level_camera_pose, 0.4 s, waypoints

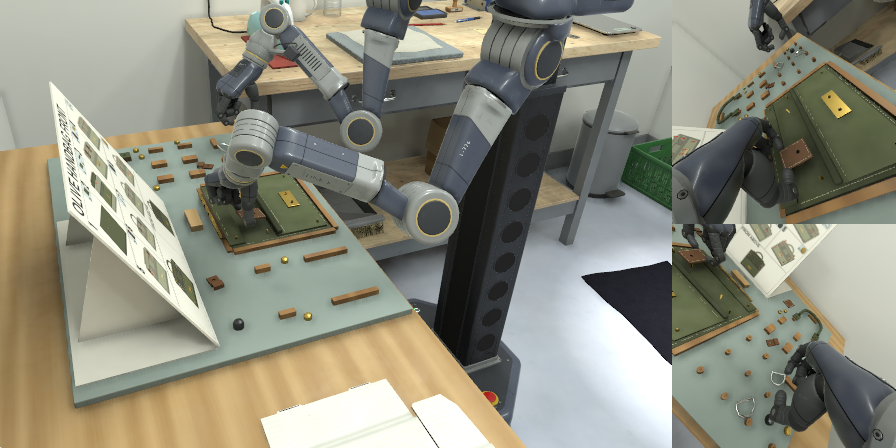R -195 567 1259, 0 100 0, -78 0 -63, 15, tips 17 26 107, 18 68 108, 6 44 74, -10 40 67, -21 39 60. L -149 600 927, 0 100 -1, 48 0 -88, 18, tips 17 -24 107, 18 -68 108, 6 -45 63, -10 -43 56, -22 -42 51. Base. Camera 640, 2 55 84, 100 -4 0
R451642565500600500422500437015t500500500i500500500m500500500r500500500l500500500 L463650482500600499548500412018t500500500i500500500m500500500r500500500l500500500 B500500500

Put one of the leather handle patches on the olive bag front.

Ri501499500r500500499 L463651483500600500540500409003t500493497i501509496
